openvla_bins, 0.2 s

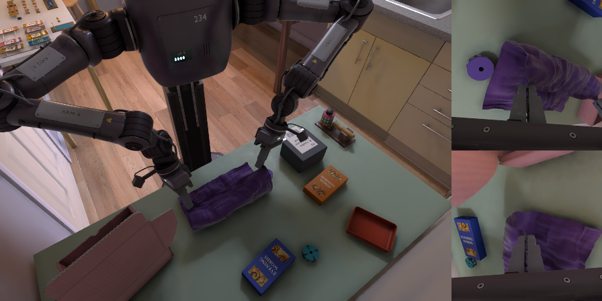R -111 156 780, 33 83 46, -57 -21 79, 2. L 110 43 859, -30 86 42, -55 20 -81, 2. Base. Camera 805, -3 -63 -77

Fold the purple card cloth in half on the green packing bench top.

119 128 149 128 128 128 0 119 126 152 128 128 128 1 128 128 128
